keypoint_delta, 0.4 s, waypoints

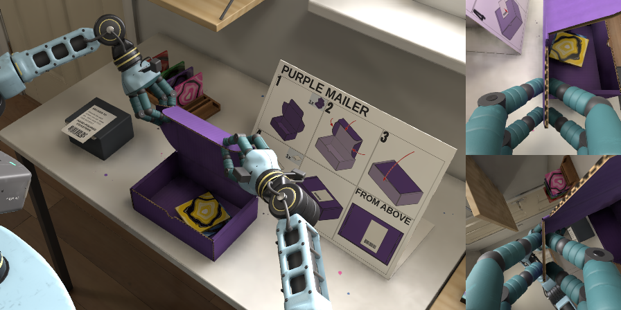R 7 832 864, -44 19 88, -24 91 -32, 0, tips 18 -7 131, 19 9 131, -19 9 131, -19 -7 131. L -149 902 1031, 51 77 -39, -61 0 -79, 0, tips 19 8 130, 19 -5 130, -19 -5 130, -19 8 130. Base. Camera 1061, 0 70 71, 100 0 0

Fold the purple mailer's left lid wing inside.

R500500500511458515489542485t500475499i500520500m500520500r500477500 L499499500501500501500500501t500475483i500536470m500536469r500464472 B500499500
